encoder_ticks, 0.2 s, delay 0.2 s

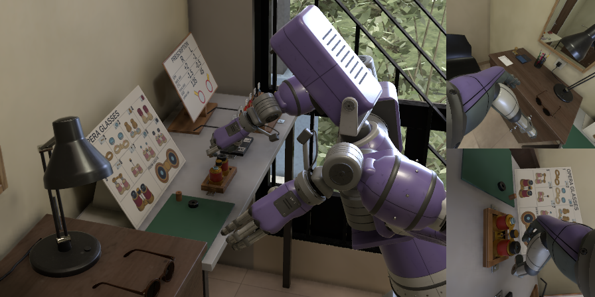R joints 108 95 -96 121 46 -38 2, 472 -427 75, 31 -46 -83, 82 57 0, 20, tips 16 22 107, 17 72 108, 6 43 73, -10 41 65. L joints 102 138 -36 133 123 -62 80, 296 363 382, 48 -57 -67, -62 -76 20, 96, tips 15 12 123, 21 -106 124, 4 -106 125, -13 -107 122. Torso joints 409. Base. Camera 162 1536 1169, 14 -87 -48, -99 -14 -2
3280,3130,957,3425,2573,1620,2072,20,16,22,107,17,72,108,6,43,73,-10,41,65,3207,3616,1637,3556,3448,1343,2960,96,15,12,123,21,-106,124,4,-106,125,-13,-107,122,409,0,0,2048

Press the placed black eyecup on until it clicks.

3280,3130,956,3425,2572,1620,2072,1,18,34,107,18,57,108,6,43,75,-10,41,66,3206,3615,1637,3556,3448,1343,2960,96,15,12,123,21,-106,124,4,-106,125,-13,-107,122,409,0,0,2048
